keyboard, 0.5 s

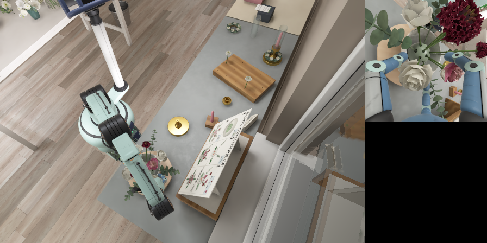R -233 1072 313, -37 63 68, 61 -39 69, 85, tips 0 -51 147, 44 25 146, -44 25 146. Base. Camera 1236, -6 87 50, 100 7 0

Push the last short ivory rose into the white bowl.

> d10 r14 s18
